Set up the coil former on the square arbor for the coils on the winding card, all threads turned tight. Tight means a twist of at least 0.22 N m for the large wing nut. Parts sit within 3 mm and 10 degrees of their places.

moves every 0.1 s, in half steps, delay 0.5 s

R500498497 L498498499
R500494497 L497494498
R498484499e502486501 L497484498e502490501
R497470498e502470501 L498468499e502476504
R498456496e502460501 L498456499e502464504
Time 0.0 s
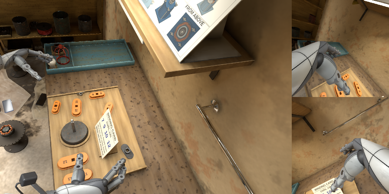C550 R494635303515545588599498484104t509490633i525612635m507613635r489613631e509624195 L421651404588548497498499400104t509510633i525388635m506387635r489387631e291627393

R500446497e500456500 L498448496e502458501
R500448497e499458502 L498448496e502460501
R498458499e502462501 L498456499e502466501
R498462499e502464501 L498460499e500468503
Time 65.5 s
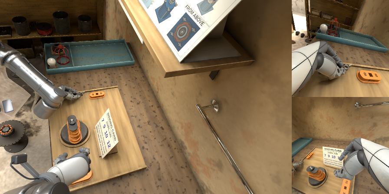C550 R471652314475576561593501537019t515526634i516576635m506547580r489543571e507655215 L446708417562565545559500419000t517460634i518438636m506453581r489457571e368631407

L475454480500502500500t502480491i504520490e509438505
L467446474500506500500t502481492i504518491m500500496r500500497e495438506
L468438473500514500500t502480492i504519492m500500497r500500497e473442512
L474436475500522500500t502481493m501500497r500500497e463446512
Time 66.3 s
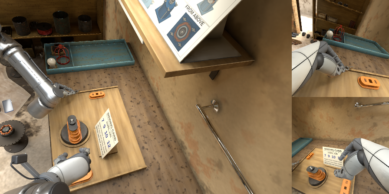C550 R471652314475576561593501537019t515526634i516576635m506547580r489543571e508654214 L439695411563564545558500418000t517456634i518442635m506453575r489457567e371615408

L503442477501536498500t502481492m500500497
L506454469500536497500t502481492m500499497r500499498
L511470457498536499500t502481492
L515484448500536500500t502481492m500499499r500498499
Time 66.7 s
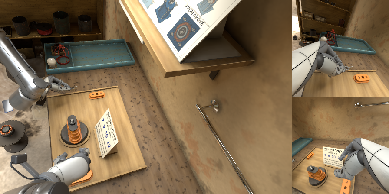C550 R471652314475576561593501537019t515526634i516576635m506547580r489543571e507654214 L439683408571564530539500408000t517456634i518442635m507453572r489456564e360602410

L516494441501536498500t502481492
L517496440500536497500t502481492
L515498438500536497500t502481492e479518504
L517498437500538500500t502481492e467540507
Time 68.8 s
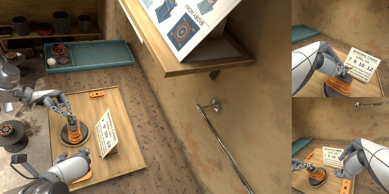C550 R471652314475576561593501537019t515526634i516576635m506547580r489543571e508654214 L450675365566562459447501415000t517456634i518443635m507451568r489453560e341608411

L497512500t502481492e486538492
L500510497t501481492e495528493
L501508498500510500500t501481492e490512497
L505504504500524500500t501481493e487488500
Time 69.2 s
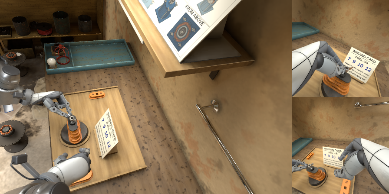C550 R471652314475576561593501537019t515526634i516576635m506547580r489543571e507654214 L451677365571555457449498414000t517456634i518443635m507451568r489453560e332627410

L506504505500534500500t501481493e492470504
L508504506500536500500t501481493e505460507
L511504506500536500500t501481492e524440511
L511504506500534500500t501481492e550420511
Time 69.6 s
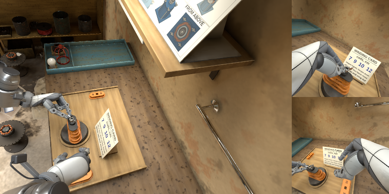C550 R471652314475576561593501537019t515526634i516576635m506547580r489543571e508654214 L450679365572554456449498414000t517456634i518443635m507451568r489453560e328632409

L510502503500536500500t501480492i503519492e571400510
L510502503500534500500t501480492e589394504
L509500502500524500500t501481493i502519492e575422498
Lt501482493i498520491e537458498
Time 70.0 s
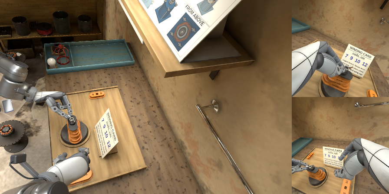C550 R470652314475576560593501537019t515526634i516576635m506547580r489543571e507654214 L451679366558553438428498431000t517457634i518443635m507451568r489453560e329623410

L498498496502504501500t502482493e516486500
Lt502482493e510496500
Lt502483493
hold
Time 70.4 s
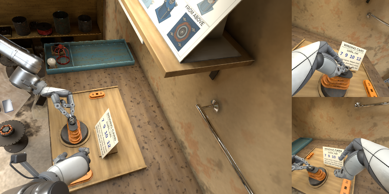C550 R470652314475576560593501537019t515526634i516576635m506547580r489543571e508655215 L452680367544553427415499448000t518455634i524443636m507451568r489453560e343604411

Lt503484494
L498498496t501493498i498509497
L498496496t500501500i500499500
L498486496503498505500
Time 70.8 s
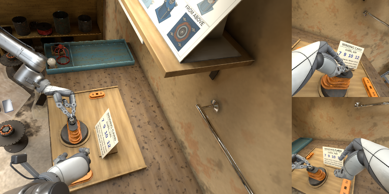C550 R470652314475576561593501537019t515526634i516576635m506547580r489543571e507654214 L453679367542553426413499450000t518455634i523442636m507451568r489453560e344602411

L499472494510494510500t500501500
L499466492516490515500i501500500
L496468489521486519500t500502500i501498500e511440489
L494476485521486522500t499506500i498494500m500501505r500502505e520446488
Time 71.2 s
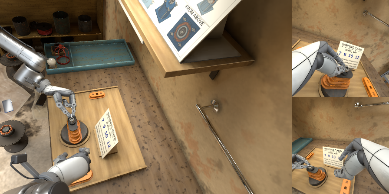C550 R471652314475576560593501537019t515526634i516576635m506547580r489543571e507654214 L453679367541553426413498450000t518456634i522441637m507451568r489453560e344602411

L494486482523484523500t499510500i496492499m500501506e526456490
L492494481524484524500t498512500i496490499m500500506r500501506
L490496480524484524500t498512500i497489499m500500506r500501506
L490496480526484525500t498512500i497489500m500500506r500501505
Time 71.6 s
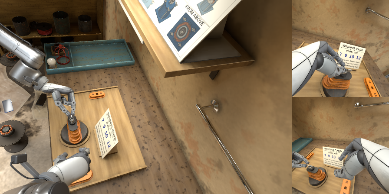C550 R470652314475576561593501537019t515526634i516576635m506547580r489543571e507654214 L452674366540565435417495444000t517457634i523440636m507451568r489453560e345592409

L492496478526484525500i498492500
L493496477524484524500t499505500i498495500r500501502
L494496478524484524500e583464471
L493496479526484525500
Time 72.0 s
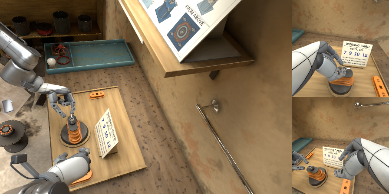C550 R471652314475576561593501537019t515526634i516576635m506547580r489543571e507654214 L450673364534581452426492433013t515470634i519429635m507452575r489455568e350584407

L493496479526484525500
L493498479524484524500
L493500479524484524500
L495506481521486522500
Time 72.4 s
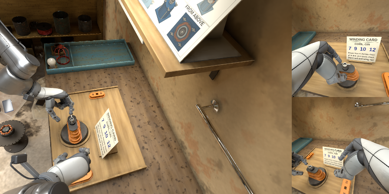C550 R471652314475576560593501537019t515526634i516576635m506547580r489543571e508654214 L448673360524593471436492423025t514478634i516420635m507452580r489457571e365577403

L497512485518490516500
L496518492510494510500
L497520498503498505500
L497516500502500501500
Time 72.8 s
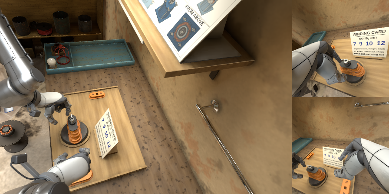C550 R471652314475576561593501537019t515526634i516576635m506547580r489543571e508654215 L446673357507600493448498414026t514478634i516420635m507452580r489457572e383572394

hold
hold
hold
L514500521500488500500
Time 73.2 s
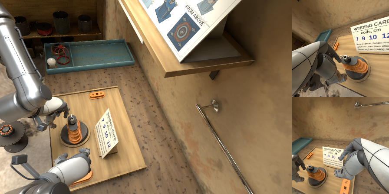C550 R471652314475576561593501537019t515526634i516576635m506547580r489543571e508654214 L446677356500600500452500412026t514478634i516420635m507452580r489457572e393573389

L532500537500476500500e508508499
L549500525500474500500e528512487
L557500499500474500500e548518474
L549500470501474498500e560518463
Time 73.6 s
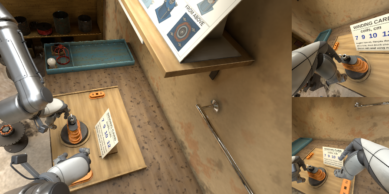C550 R471652314475576561593501537019t515526634i516576635m506547580r489543571e508654214 L446677356500600500453500412026t514478634i516420635m507452580r489457572e394573389

L532498449501474498500
L500498444501474498500
L473498453500474500500
L456498478500474500500i501504500
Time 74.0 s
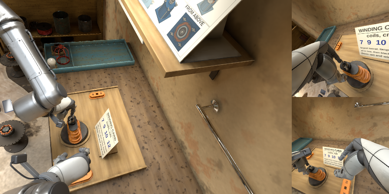C550 R471652314475576560593501537019t515526634i516576635m506547580r489543571e507654214 L455678360499600500469499405025t514478634i516421635m507452580r489457572e400576386

L448500505500474500500i501505500
L458500534500474500500i500505500
L482500552500474500500i499501500
L512502555499472502500
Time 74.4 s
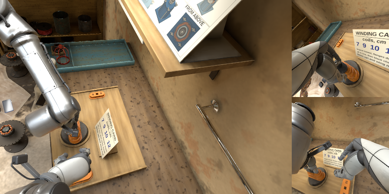C550 R471652314475576561593501537019t515526634i516576635m506547580r489543571e507654214 L457678350500600500489500401027t514478634i516416636m507452580r489457572e410578378

L539502544499472502500i498496500
L555500518500474500500i499495500
L557500489501474498500i499495500
L542498462501474498500i500497500
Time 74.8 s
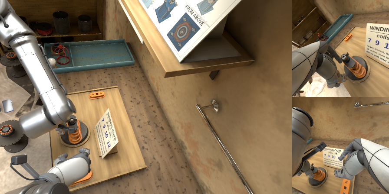C550 R471652314475575561593501537019t515526634i516576635m506547580r489543571e507654214 L450677355501600501508501400023t514478634i517426635m507452580r489457572e406579382

L521498448501474498500
L490498451500474497500
L463498466498476499500i501505500
L449500493500474500500i501506500
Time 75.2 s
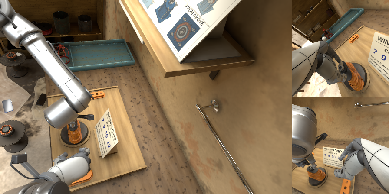C550 R471652314475576561593501537019t515526634i516576635m506547580r489543571e507654214 L462678359500600500531500405027t514478634i515418635m507452580r489457572e411583380

L448500520500474500500i500504500e479500524
L467500545499474502500i499500500
L492500559499472502500
L522502556500472500500i499495500
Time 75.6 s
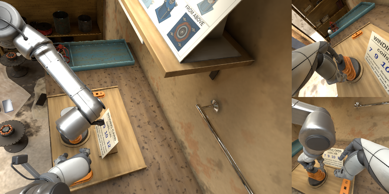C550 R471652314475575561593501537019t515526634i516576635m506547580r489543571e508654214 L459678350500600500548500412026t514478634i517420635m507452580r489457572e416586375

L546500539500474500500
L557498509500476500500i499496500
L552498480501480498500
L527500455i500502500
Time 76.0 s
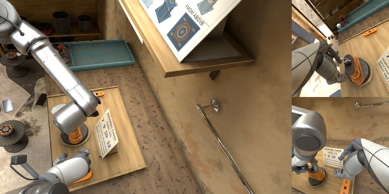C550 R471652314475575561593501537019t515526634i516576635m506547580r489543571e507654214 L454678358500600500563500422024t514478634i516424635m507452580r489457572e411586380

L500500444500498497500
L471498452i501505500
L451498472i501505500
L443498501i500503500
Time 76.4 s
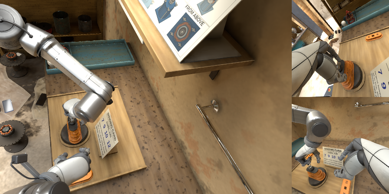C550 R471652314475576560593501537019t515526634i516576635m506547580r489543571e507654214 L465678361499600500576501435028t514478634i515416635m507452580r489457572e417591376

L449500529
L472502549i499497500
L498502557i499495501
L528500545i499494501
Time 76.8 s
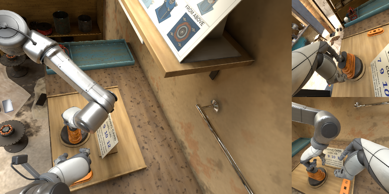C550 R471652314475575561593501537019t515526634i516576635m506547580r489543571e508654214 L461678352500600500577500436025t514478634i517422635m507452580r489457572e417591375

L548498523
L550498491i500498500
L540498465i500501500
L515498448i500504499
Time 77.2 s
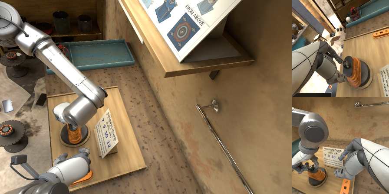C550 R471652314475576561593501537019t515526634i516576635m506547580r489543571e507654214 L456679360500600500577500436024t514478634i516423635m507452580r489457572e411590381

L489498443
L462498458i500505499e501490496
L445498482i500504499
L446500514i500502500
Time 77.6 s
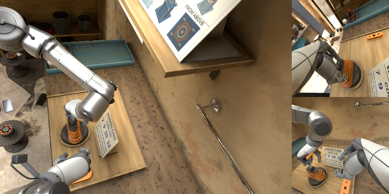C550 R471652314475576561593501537019t515526634i516576635m506547580r489543571e507654214 L466679360500600500577500436028t514478634i516416636m507452580r489457572e417593376

L460502538i499499500
L487502549i499496501
L510500546i499494501
L513498528i500493501
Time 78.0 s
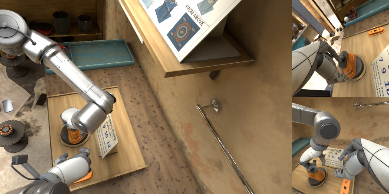C550 R471652314475575561593501537019t515526634i516576635m506547580r489543571e508654215 L460679352501600500577500436024t514478634i517423635m507452580r489457572e417590376

L506498512
hold
hold
L489498504t500498500i501501500
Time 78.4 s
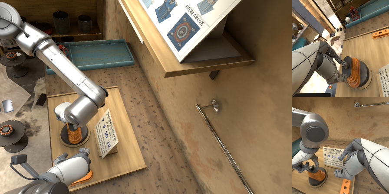C550 R471652314475576561593501537019t515526634i516576635m506547580r489543571e508654214 L457679360500600500577500436024t514478634i516423635m507452580r489457572e412590381

L480500502t501495500i501506500
L484498500i501501500
L493498499500502500500t501496500i500499500
L498498499500516500500t501497500
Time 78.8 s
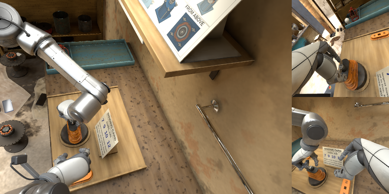C550 R471652314475576561593501537019t515526634i516576635m506547580r489543571e508654214 L457679361500600500577500436027t514478634i515418635m507452580r489457572e412590381

L498498499500530500500t501497500
L497498498500536500500t501497500
L496498499500536500500t500499500i500503500
L493498499500538500500t500490498i501512498m500501499r500499498
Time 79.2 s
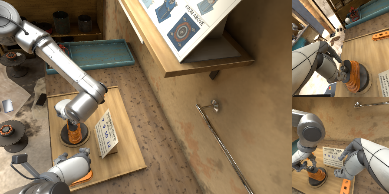C550 R471652314475576561593501537019t515526634i516576635m506547580r489543571e508654214 L455679362500600500577500436021t515473634i516420635m507452580r489457572e411590382

L493498499500536500500t502480494i503522495m500500496r500500497
L494498498500530500500t503472491i504528492r500500497
L496498499500524500500t502474491i503523493m500500497r500500497
L497498500500520500500t502479492i503519493m500500497r500500497
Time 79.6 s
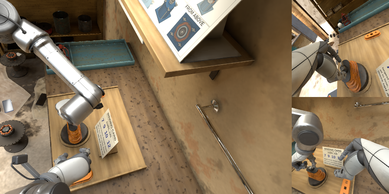C550 R471652314475576561593501537019t515526634i516576635m506547580r489543571e508654214 L456679362500600500556500417019t515472634i516420635m507452580r489457571e410587382

L497498500500520500500t501480493m500500497r500500497
L496498502500520500500t501482493i503517494m500500497r500500497
L496498502500520500500t500486495i502514495m500500497r500499497
L496498502501520498500t500490497i501510497m500500497r500499497
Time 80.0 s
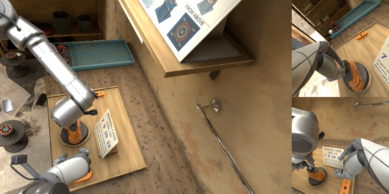C550 R471652314475576561593501537019t515526634i516576635m506547580r489543571e508654214 L455679361500600500539500408002t517461632i517433633m507453576r489457568e409584382

L496498502501520498500t500493499i501507499m500500497r500499497
L496498502500520500500t499499500i500502500m500499498r500499498
L496500502500520500500t500498500m500499500
L496500502500520500500t499502500r500499501
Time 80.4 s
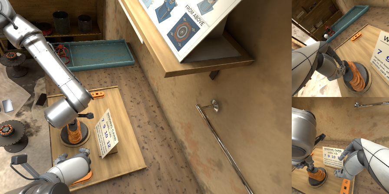C550 R471652314475575561593501537019t515526634i516576635m506547580r489543571e508654214 L455679361500600500526500404001t517460632i517433633m507453572r489456564e407583383

L496500502500520500500t499503500i501502500m500500502r500500502
L496500502500520500500t499504500i500501500m499501503r500500503
L496500502500520500500t499505501m499501504r500501503
Li501500500m500501504r500501503
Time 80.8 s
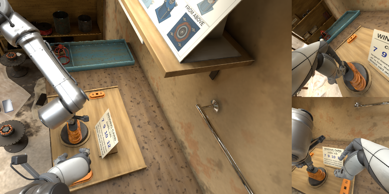C550 R471652314475575561593501537019t515526634i516576635m506547580r489543571e508654214 L455679361500600500513500401003t517461633i516431635m507452569r489455561e406582383

L494500501500506500500t499503501i500501500
Lt499502501i500502500
Lt499501500i501503499m500499500
Lt499502501i501503500r500500499
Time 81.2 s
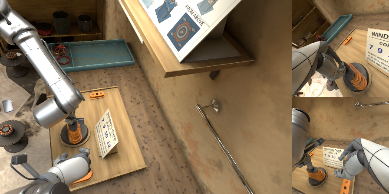C550 R471652314475576561593501537019t515526634i516576635m506547580r489543571e508654214 L455679361500600500499500400005t517462633i516430635m507453572r489455564e404580384

L496500502500508500500t499504501i501502500
L496500502500516500500t499503501r500500501
L496500502500520500500t499504501i500501500m500500501
L496500502500520500500
Lm500500502r500500501
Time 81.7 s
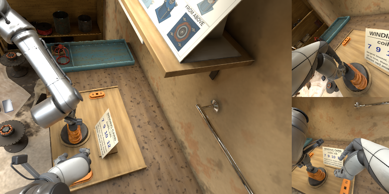C550 R471652314475576561593501537019t515526634i516576635m506547580r489543571e508654214 L455679361500600500498500400005t517462633i516430635m507453574r489456566e404580384

L497500500498506499500t499505501i501500500m499500502r500500502
Lm499500502
Lm500500502
L497500500500500500500t499505501m500500502
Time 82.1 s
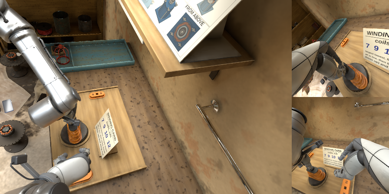C550 R471652314475575561593501537019t515526634i516576635m506547580r489543571e508654214 L455679361500600501488500401005t516463633i516429635m507453574r489456567e402579385

L496500499500488500500t498510501i500496500m500500502r500501501e511504493
L496496499500474500500t497518501i500488500m500500502r500501502
L497484500500476500500t497521501i500484500m500500502r500501502
L497474500500486500500i500487500r500500502
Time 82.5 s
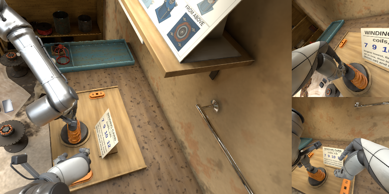C550 R471652314475576561593501537019t515526634i516576635m506547580r489543571e507654214 L455679361500600500485500401006t516463633i516429635m507453576r489456569e402579386

L496464502498490499500t499508500
L493460502500492497500
L489462507498496496500
L483468512497502495500
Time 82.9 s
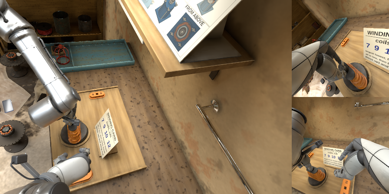C550 R471652314475576561593501537019t515526634i516576635m506547580r489543571e507654214 L455678361500600500498500400023t514476634i516421636m507453579r489457570e404579384

L472472519495510491500
L467476522494514488500
L463478527493516487500
L465480526493516487500
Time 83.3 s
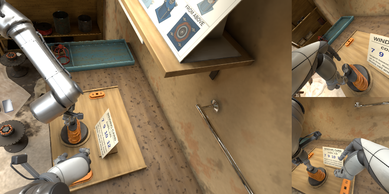C550 R471652314475576561593501537019t515526634i516576635m506547580r489543571e507654214 L455671362501600500505500400038t512487634i516411636m507453580r489457571e400575385

L465480526493518487500
L465478526493518487500e412492528
L465478526493518487500
L466478524493516487500
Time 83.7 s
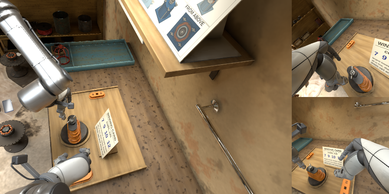C550 R471652314475575561593501537019t515526634i516576635m506547580r489543571e507654214 L449665367510599494495495400038t512487634i516411636m507453580r489457571e386571392

L466480527493516487500
L466480527493518487500
L467480525494518488500
L471482521494514488500
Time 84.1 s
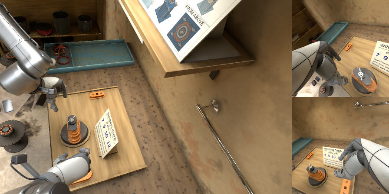C550 R471652314475575561593501537019t515526634i516576635m506547580r489543571e507654214 L443661371517598488483491402038t512487634i516411636m507453580r489457571e367569399

L478486516495510491500
L484490510497508495500
L491494505
L497496500498502499500
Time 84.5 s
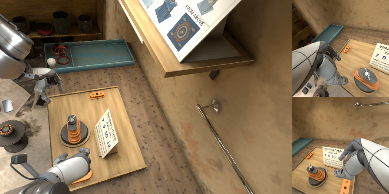C550 R471652314475576561593501537019t515526634i516576635m506547580r489543571e507654214 L435656377525595479467488406038t512487634i516411636m507453580r489457571e345571402

hold
hold
hold
hold
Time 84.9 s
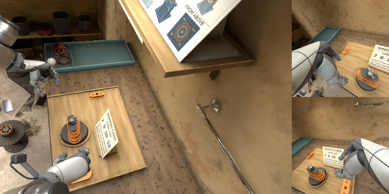C550 R470652314475576561593501537019t515526634i516576635m506547580r489543571e507654214 L432654380528593475461488409038t512487634i516411636m507453580r489457571e334573402

hold
hold
hold
hold
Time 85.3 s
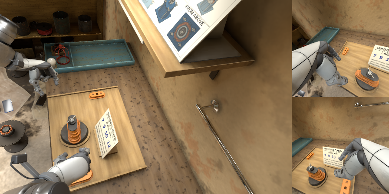C550 R471652314475576561593501537019t515526634i516576635m506547580r489543571e507654214 L432654380528592475461487409038t512487634i516411636m507453580r489457571e333573402

hold
hold
hold
hold
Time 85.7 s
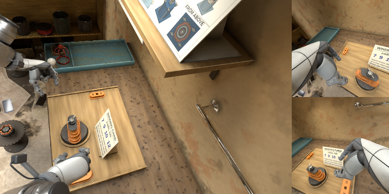C550 R471652314475576561593501537019t515526634i516576635m506547580r489543571e507654214 L432654380528592475461487409038t512487634i516411636m507453580r489457571e333573402

hold
hold
hold
hold
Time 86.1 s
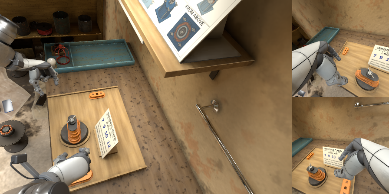C550 R471652314475576561593501537019t515526634i516576635m506547580r489543571e507654214 L432654380528592475461487409038t512487634i516411636m507453580r489457571e333573402

done
